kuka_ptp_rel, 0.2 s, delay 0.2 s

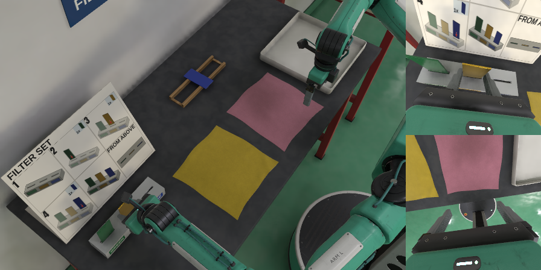R joints 103 21 -80 116 -73 98 -83, 420 -9 206, 0 0 -100, 0 -100 0, 110. L joints 67 78 -69 84 82 -42 5, 685 630 76, 71 -1 -70, -1 -100 0, 50. Torso joints 562. Base. Camera 192 919 1267, 33 -45 -83, -81 -59 0

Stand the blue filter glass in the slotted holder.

L: PTP_REL {A1 -0.03, A2 0.08, A3 0.00, A4 0.03, A5 0.07, A6 0.03, A7 -0.06}
L: GRIP(72.0)
